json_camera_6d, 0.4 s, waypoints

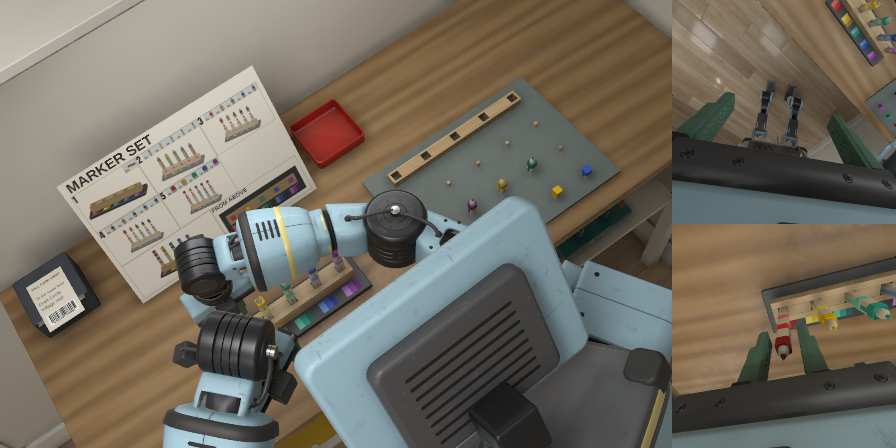R -184 160 1465, 12 45 88, 82 -55 17, 32. L -83 228 1095, 13 45 88, 44 -82 36, 110. Base. Camera 1481, -13 -46 -88
{"right": {"position": [-0.184, 0.160, 1.465], "rotation": [-0.558, -0.703, 0.440, 0.820, -0.548, 0.165], "gripper": 0.032}, "left": {"position": [-0.083, 0.228, 1.095], "rotation": [-0.891, -0.338, 0.302, 0.435, -0.824, 0.362], "gripper": 0.110}, "base": [0.000, 0.000, 0.000]}

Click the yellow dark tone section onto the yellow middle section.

{"right": {"position": [-0.180, 0.129, 1.418], "rotation": [-0.558, -0.703, 0.441, 0.820, -0.548, 0.165], "gripper": 0.032}, "left": {"position": [-0.083, 0.228, 1.096], "rotation": [-0.891, -0.338, 0.302, 0.435, -0.824, 0.362], "gripper": 0.110}, "base": [0.000, 0.000, 0.000]}
